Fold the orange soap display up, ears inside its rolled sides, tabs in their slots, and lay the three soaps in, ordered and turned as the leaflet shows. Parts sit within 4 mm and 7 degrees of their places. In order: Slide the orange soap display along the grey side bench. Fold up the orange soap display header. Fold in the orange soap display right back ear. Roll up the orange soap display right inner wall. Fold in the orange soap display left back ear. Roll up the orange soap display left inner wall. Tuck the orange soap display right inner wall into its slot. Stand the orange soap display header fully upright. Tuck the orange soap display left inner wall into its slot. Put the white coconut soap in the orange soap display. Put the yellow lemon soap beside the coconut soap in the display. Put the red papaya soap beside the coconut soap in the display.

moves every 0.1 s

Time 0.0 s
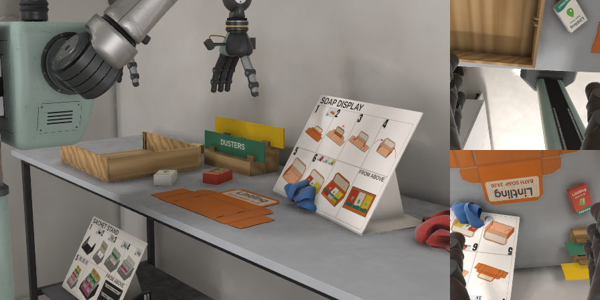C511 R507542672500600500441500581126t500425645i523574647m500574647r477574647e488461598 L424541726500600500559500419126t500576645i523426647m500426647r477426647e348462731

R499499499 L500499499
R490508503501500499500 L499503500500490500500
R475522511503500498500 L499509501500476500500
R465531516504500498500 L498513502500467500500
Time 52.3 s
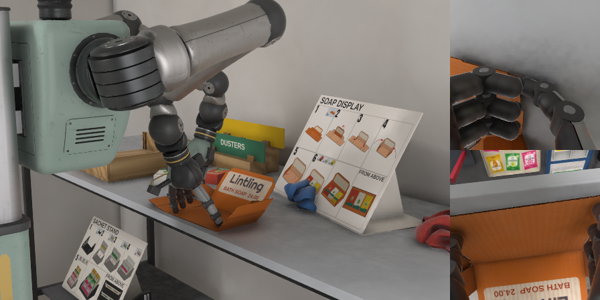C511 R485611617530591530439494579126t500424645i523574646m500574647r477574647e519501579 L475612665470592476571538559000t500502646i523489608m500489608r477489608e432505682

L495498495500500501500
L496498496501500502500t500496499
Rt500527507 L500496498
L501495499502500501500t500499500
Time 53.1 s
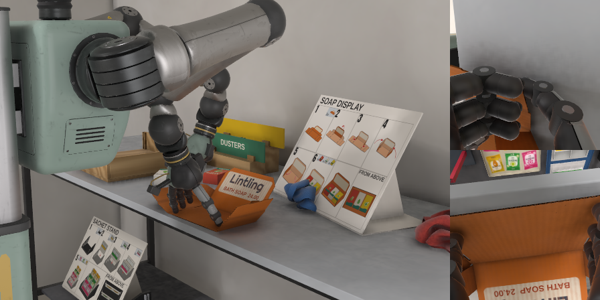C511 R485611617530591530439494579126t500424645i523575646m500574647r477574647e519501579 L473608663466592480569539561000t500500645i523489608m500489608r477489608e433502681

L501494498502500502500t500499499
L502494498502500502500e507491492
L502494498502500502500
L502493497503500502500
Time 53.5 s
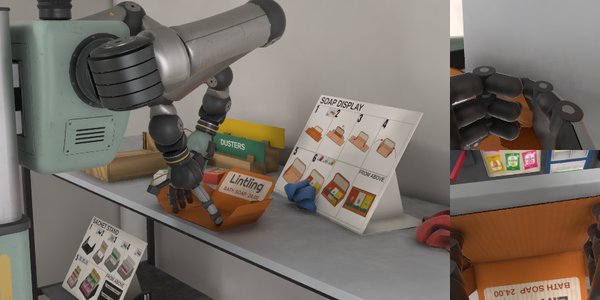C511 R485611617530591530439494579126t500424645i523575646m500574647r477574647e519501579 L474605663464592483568539562000t500500645i523489608m500489608r477489608e436499678

L502493497503500502500
L503493497503500503500
L503493497503500503500t500499500
Ri500456507 L504492496503500503500
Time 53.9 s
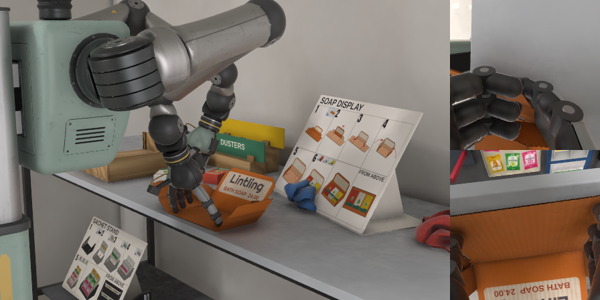C511 R485611617530591530439494579126t500424645i523575646m500574647r477574647e519501579 L475603661461591487567538564000t500500645i523489608m500489608r477489608e439497675

L504492495503500503500
L504492495503500503500
L505492495503500503500
L505493495503500502500e511492486
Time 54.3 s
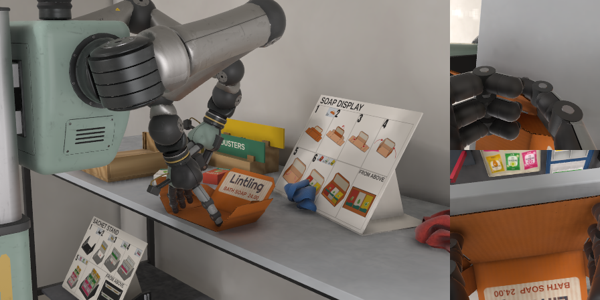C511 R485611617530591530439494579126t500424645i523574646m500574647r477574647e519501579 L476599659457590491565538566000t500500645i523489608m500489608r477489608e443495670

L503496497502500501500
hold
hold
R500500500500500500500t500527507
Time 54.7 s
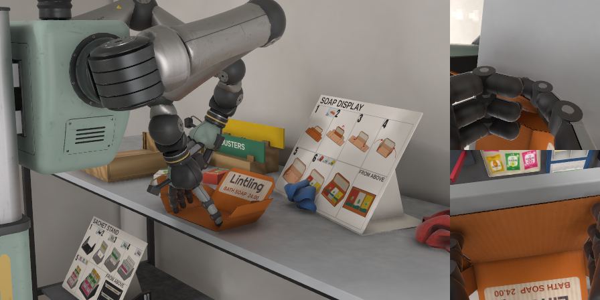C511 R485610617529591530439494579126t500427646i523571648m500574647r477574647e519501579 L477598659456589492565538566000t500500645i523489608m500489608r477489608e445493668

hold
R502505499t500513503i500469503
Rt500497500i500479502
Rt500493499i500484502
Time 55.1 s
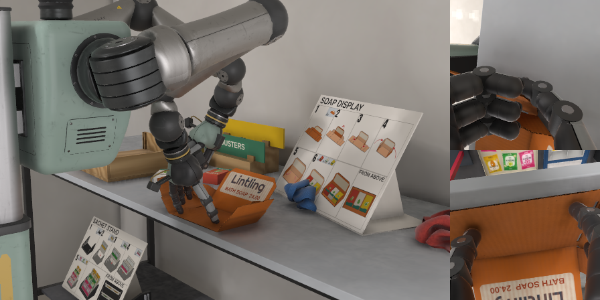C511 R484609618528591531439492579115t500441650i523553652m500574647r477574647e519500578 L477598659456589492565538566000t500500645i523489608m500489608r477489608e444493668

Rt500489497i500489501
R502508497t500488496i500494501 L505502504499500500500
R502509497t500488495i500498500 L512504511498501499500
Rt500491496i500501500 L510512514495501496500
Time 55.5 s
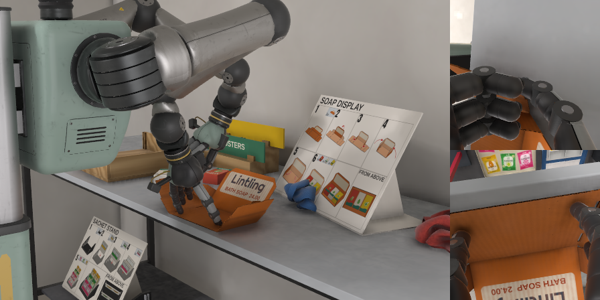C511 R485609617527590533439490579126t500429647i523556652m500574647r477574647e520500577 L480599662457590490566538564000t500499645i523489608m500489608r477489608e446494667

R501509498i500504499 L503520513492501494500t500501500
Ri500506499 L495527514490501492500
Ri500508498 L492530513489500490500
Ri500511498 L493522509492500492500
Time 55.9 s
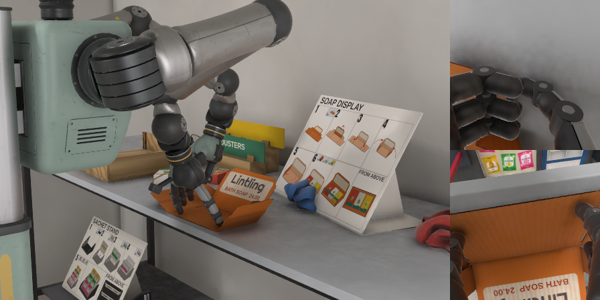C511 R485610617527591532439490579126t500425645i523560651m500574647r477574647e521501577 L479611667468592477571539558000t500500645i523489608m500489608r477489608e439502676

Rt500499500i500513497 L496509503
Ri500513496 L495501496499500499500e494506506
Ri500510496 L490499490e490507509
Ri500507497 L485499487
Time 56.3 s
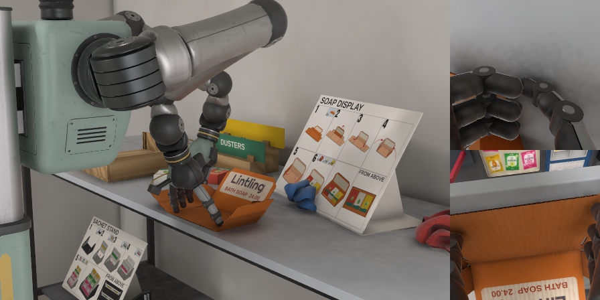C511 R485611618530591530439494579126t500424644i523574647m500574647r477574647e519501579 L476612665470592475572539557000t500500645i523489608m500489608r477489608e434505681

L485499487
Rt500501501 L492494488502500498500
L500487489505500495500
L506481489505500494500
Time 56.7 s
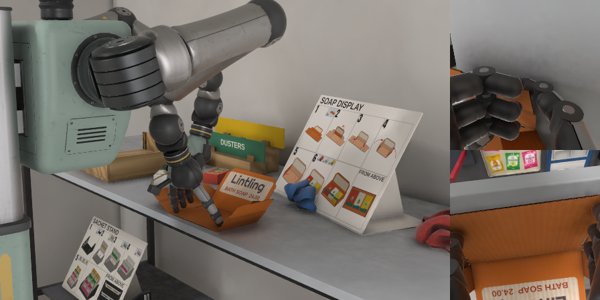C511 R485611617530591530439494579126t500424645i523575646m500574647r477574647e518501579 L474608661474594480574533559000t500500645i523489608m500489608r477489608e428502684

Rt500501500 L508477488
L510476486t500499500
Ri500503499 L513477484
L515480481e513486487
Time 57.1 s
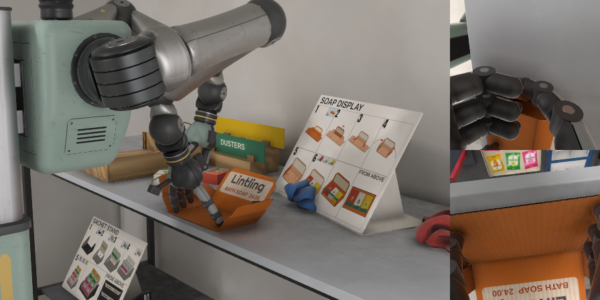C511 R485611617530591530439494579126t500424645i523575646m500574647r477574647e518501579 L479599655476595481574531559000t500500645i523489608m500489608r477489608e429497682

Ri500502499 L516484478e516487485
L517489477
Rt500502501i500501499 L518493477
L513496483
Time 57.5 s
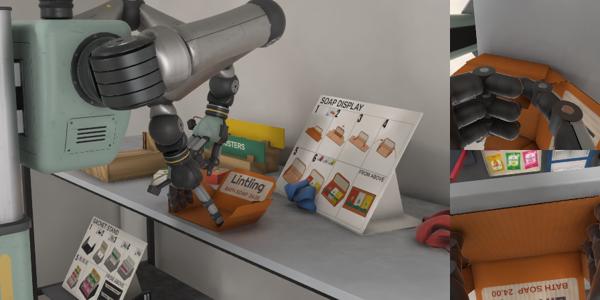C511 R485611617530591530439495579126t500424645i523577645m500574647r477574647e518501580 L485594647476595481574531559000t500500645i523489608m500489608r477489608e436493676

Ri500499500 L505498492
Ri500498501
hold
Ri500497502
Rt500503501 L500500499
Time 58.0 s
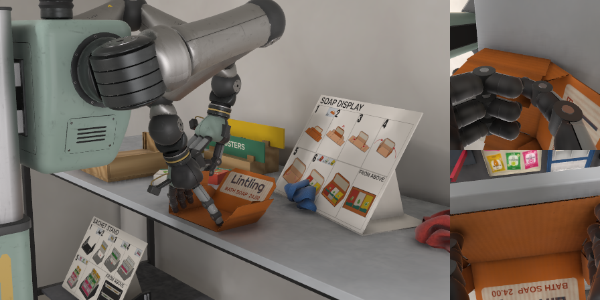C511 R485611617530591530439495579126t500424645i523577646m500574647r477574647e518501580 L487594645476595480574531559000t500500645i523489608m500489608r477489608e437493675

Ri500496502
L499500498
Ri500495502
hold
Ri500494502
Rt500504502
Ri500493502 L498500503
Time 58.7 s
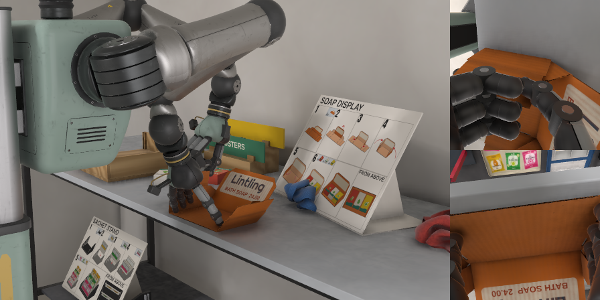C511 R485611617530591530439494579126t500423644i523576646m500574647r477574647e518501580 L487594644476595480574531559000t500500645i523489608m500489608r477489608e437493675

R500504498 L490503514
R500506498 L485506525
R499507499i500493503 L489509530
R500508498t500505502i500492503 L499510531501500499500
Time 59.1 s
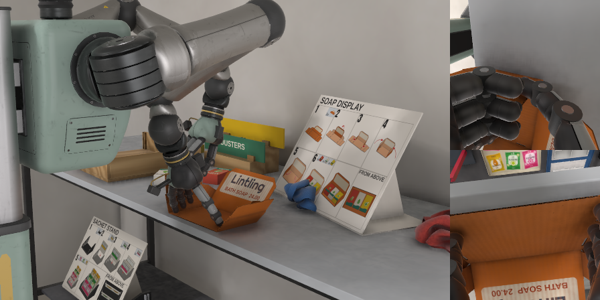C511 R485611618530590530439494579126t500423645i523575646m500574647r477574647e518501580 L482597654476595480574531559000t500500645i523489608m500489608r477489608e432494679

R500509498 L511508530502500498500
Ri500492503 L522504528504500496500
L531501526506500493500e513500490
Rt500506503i500491504 L535499518506500493500e515500488
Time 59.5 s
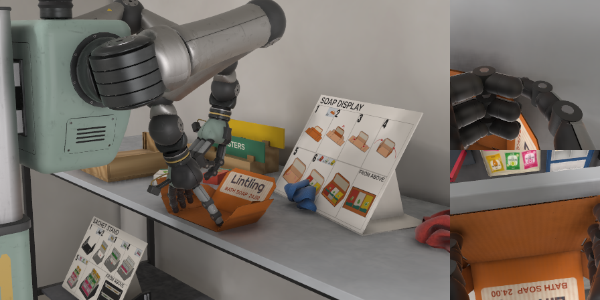C511 R485611618530591530439494579126t500423644i523575646m500574647r477574647e518501579 L491599667482597485576524561000t500500645i523489608m500489608r477489608e435496677

Rt500507503 L534497501505500495500e520502485
L531498482e522503482
L529498472
Ri500490504 L523498470
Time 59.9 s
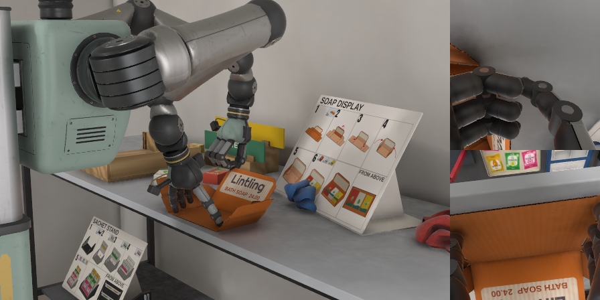C511 R485611617530591530439494579126t500423645i523575646m500574647r477574647e518501579 L505599662486598489577518562000t500500645i523489608m500489608r477489608e445497669

Rt500507502 L514494470499500500500
L504489473498500501500
Rt500508502i500489504 L495485476498500503500
L488485479497500504500
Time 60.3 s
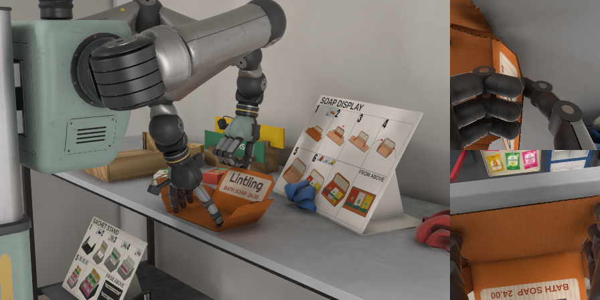C511 R485611617530591530439494579126t500423644i523576646m500574647r477574647e518501579 L508595652484598487576520561000t500500645i523489608m500489608r477489608e449495665

Rt500508503i500488504 L484488480496500505500
L482490481495500506500
Ri500487504 L481493483495500507500
Rt500509504 L484497486496500505500
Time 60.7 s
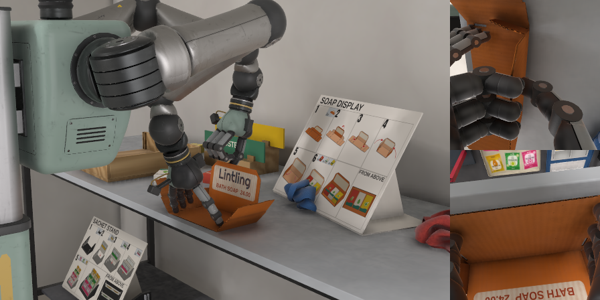C511 R485611617530591530439494579126t500423644i523575646m500574647r477574647e518501579 L500590642476595481574531559000t500500645i523489608m500489608r477489608e447494666

Ri500487504 L491502492497500503500
Rt500510504 L496506497
Rt500510504i500486504 L499508499
L499508500
